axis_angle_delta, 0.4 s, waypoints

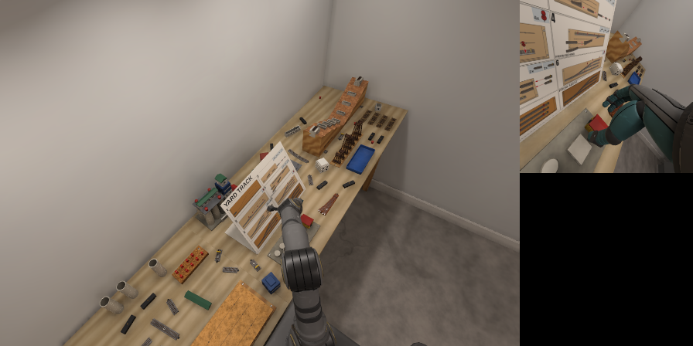R 350 -376 131, 5 1 -100, 14 -99 0, 49, tips 13 8 104, 18 70 105, 3 71 105. Base. Camera 51 140 1091, 44 -48 -76, -80 -60 -8

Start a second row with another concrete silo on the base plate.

position: 8.5 11.2 8.6; rotation: -0.07 0.00 1.00 20.0; thumb: 0.0 0.0 0.0; index: 0.0 0.0 0.0; middle: 0.0 0.0 0.0
base: 0.0 0.0 0.0
